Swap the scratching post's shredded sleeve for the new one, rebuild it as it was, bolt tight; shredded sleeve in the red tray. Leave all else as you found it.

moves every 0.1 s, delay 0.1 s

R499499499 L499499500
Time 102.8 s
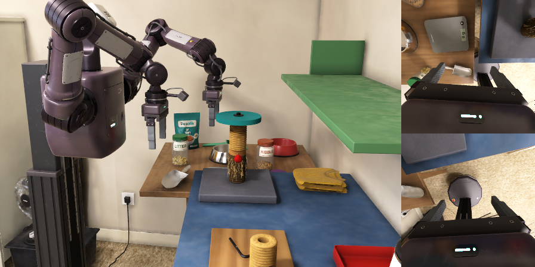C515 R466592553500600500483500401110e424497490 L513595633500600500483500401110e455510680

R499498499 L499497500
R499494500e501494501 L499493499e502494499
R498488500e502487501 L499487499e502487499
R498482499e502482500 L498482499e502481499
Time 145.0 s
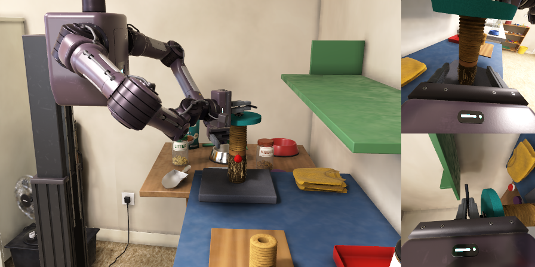C515 R540564565582500557500600500006e463539457 L528604587529521406404500471090e467532686

R504500505500481500500
R503500505500481500500e502484496
R503500505500481500500
R503500505500482500500
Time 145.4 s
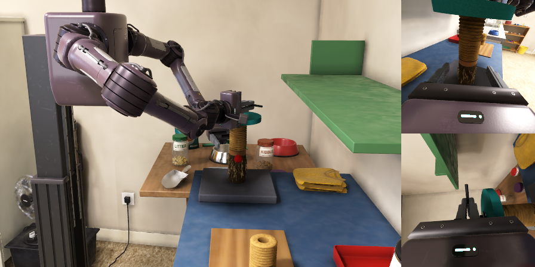C515 R542564568563500578500600500006e463533454 L528604587529521406404500471090e467532686

hold
R498499499500500501500
R497499497500507501500
R497498496501509501500
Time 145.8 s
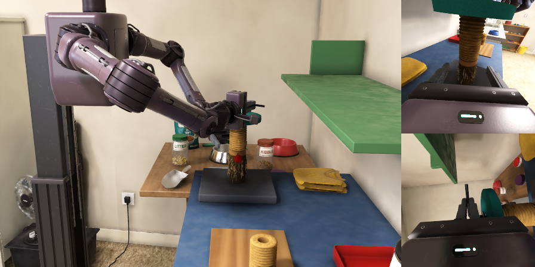C515 R542564569558500581499600500006e463532455 L528604587529521406404500471090e467532686

R498497498501502501500
R500497501500495500500
R500497501500496500500
R499497499500501500500
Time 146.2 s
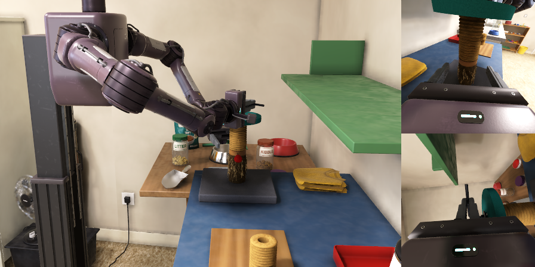C515 R542563568559500581498600501006e463532454 L528604587529521406404500471090e467532686

R498496499
R498495499
R498495500
R499496500
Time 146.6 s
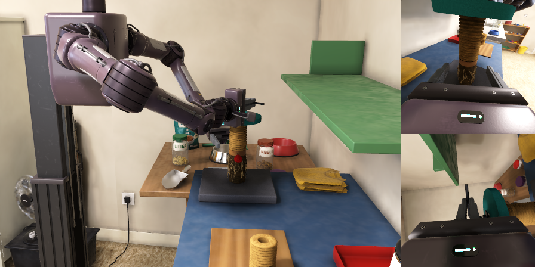C515 R542562568560500580498600501006e462532454 L528604587529521406404500471090e467532686

R499497500
hold
hold
hold
R494495492 L500499494
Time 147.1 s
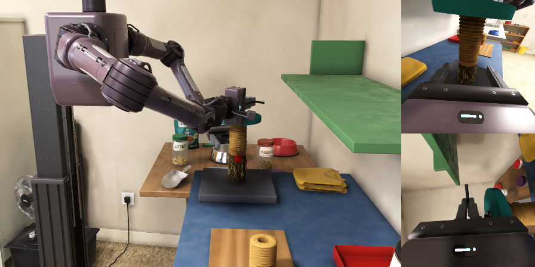C515 R542561568560500580498600501006e462532454 L528604587529521406404500471090e467532686

R490492483497501500500e487488488 L502499488
R489498468488503499500e477478481 L504499481
R490507457480505499500 L506499476
R491514453475505499500 L506499474
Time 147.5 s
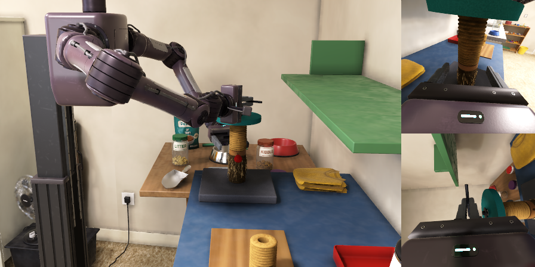C515 R539560558563509577499599489006e456526448 L530604581529520406404500471090e469533684

R492520457473503500500 L505500475
R492526465473499503500 L505500480
R492532471474495505500 L503500487500500500460
R491536477474491507500 L502499495500500500460
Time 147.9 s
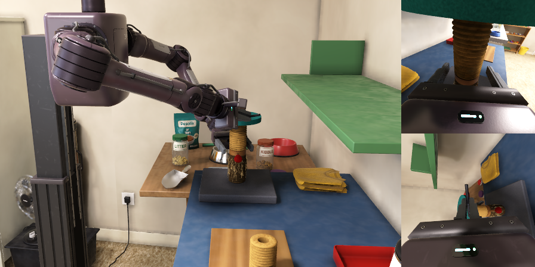C515 R535570541564539567498587451006e443519442 L532604571529521406404500471090e474536679

R489540481475489509500e515489504 L500499499500500500460
R488542484476488511500e523488509
R488543485476487512500
R487544485476486512500 L499499501500500500460
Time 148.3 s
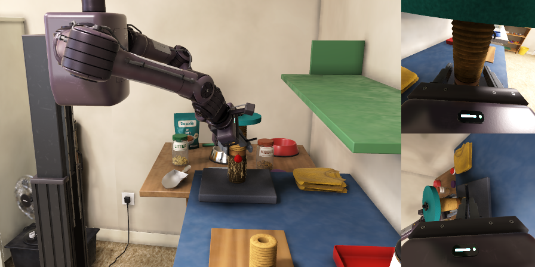C515 R531591531542573554499559420006e450514444 L532605570528521406404500471060e475537678

R487544485476486512500 L499499501500500500460
R487543485476486512500e542491526 L499499500500500500490
R487541484476486512500 L499499500500500500490
R488541484477486511500 L499499501500500500490
